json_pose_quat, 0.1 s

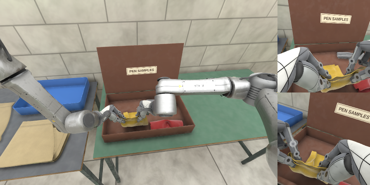R 505 -55 970, -8 35 -93, 100 0 -9, 0, tips 17 41 135, 26 54 136, 9 54 136, -11 46 60. L 506 29 973, -3 -62 -78, -100 -5 8, 0, tips 17 -39 136, 26 -51 135, 9 -53 137, -11 -46 60. Base. Camera 135 -10 1509, 72 -9 -69, -12 -99 0
{"right": {"position": [0.505, -0.055, 0.970], "rotation": [0.154, -0.702, -0.689, -0.095], "gripper": 0.000, "thumb": [0.017, 0.041, 0.135], "index": [0.026, 0.054, 0.136], "middle": [0.009, 0.054, 0.136], "ring": [-0.011, 0.046, 0.060]}, "left": {"position": [0.506, 0.029, 0.973], "rotation": [0.254, 0.694, -0.639, 0.211], "gripper": 0.000, "thumb": [0.017, -0.039, 0.136], "index": [0.026, -0.051, 0.135], "middle": [0.009, -0.053, 0.137], "ring": [-0.011, -0.046, 0.060]}, "base": [0.000, 0.000, 0.000]}

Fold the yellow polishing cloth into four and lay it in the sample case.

{"right": {"position": [0.496, -0.056, 0.959], "rotation": [0.157, -0.703, -0.688, -0.087], "thumb": [0.020, 0.065, 0.126], "index": [0.022, 0.042, 0.131], "middle": [0.006, 0.042, 0.130], "ring": [-0.011, 0.046, 0.061]}, "left": {"position": [0.496, 0.030, 0.962], "rotation": [0.257, 0.696, -0.638, 0.205], "thumb": [0.020, -0.065, 0.126], "index": [0.023, -0.043, 0.132], "middle": [0.005, -0.041, 0.129]}}
